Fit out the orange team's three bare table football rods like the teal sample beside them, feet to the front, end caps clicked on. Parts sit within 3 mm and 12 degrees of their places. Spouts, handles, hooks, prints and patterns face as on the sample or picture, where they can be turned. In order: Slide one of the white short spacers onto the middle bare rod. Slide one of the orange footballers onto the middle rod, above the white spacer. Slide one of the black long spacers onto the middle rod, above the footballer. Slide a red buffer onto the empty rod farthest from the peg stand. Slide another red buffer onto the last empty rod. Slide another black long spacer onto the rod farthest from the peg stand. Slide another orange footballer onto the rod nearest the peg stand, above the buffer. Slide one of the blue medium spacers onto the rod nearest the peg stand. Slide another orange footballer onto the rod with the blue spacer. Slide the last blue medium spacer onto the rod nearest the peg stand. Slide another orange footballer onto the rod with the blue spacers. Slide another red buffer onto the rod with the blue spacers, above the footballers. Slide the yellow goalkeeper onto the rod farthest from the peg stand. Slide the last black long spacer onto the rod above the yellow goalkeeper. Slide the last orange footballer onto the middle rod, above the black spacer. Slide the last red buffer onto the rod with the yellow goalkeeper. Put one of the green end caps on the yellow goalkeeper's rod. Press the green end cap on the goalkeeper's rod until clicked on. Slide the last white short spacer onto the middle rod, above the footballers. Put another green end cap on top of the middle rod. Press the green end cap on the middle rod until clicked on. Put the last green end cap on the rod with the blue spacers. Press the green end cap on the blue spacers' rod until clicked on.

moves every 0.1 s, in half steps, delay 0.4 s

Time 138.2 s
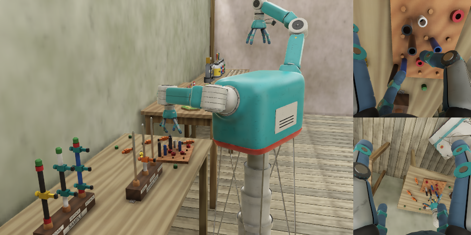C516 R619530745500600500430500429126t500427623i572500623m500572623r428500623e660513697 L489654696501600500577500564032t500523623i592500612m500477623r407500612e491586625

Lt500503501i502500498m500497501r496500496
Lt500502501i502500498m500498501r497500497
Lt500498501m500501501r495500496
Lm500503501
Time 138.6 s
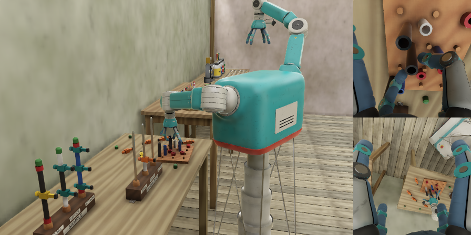C516 R618530745500600500430500429126t500427623i572500623m500572623r428500623e660513697 L488662697501600500577500564026t500520622i595500610m500481622r408500612e493590626

Lt500496500i502500498m500504500
Lt500496500m500505500
L502496499t500496500m500505500
R503498498 L503496501t500496500m500505500
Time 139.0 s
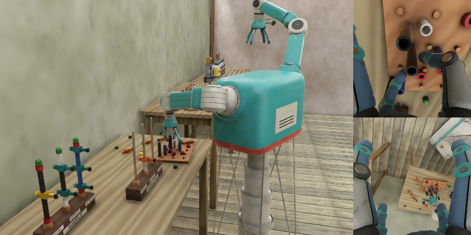C516 R618530745500600500430500429126t500427623i572500623m500572623r428500623e659513698 L488662697500600500577500564026t500519623i594500610m500480623r407500612e493590626

Lt500496500m500505500
Lt500499499m500503498
Lt500496497i502500499m500508495r501500501
Lt500492496i499500501m500512493r504500503
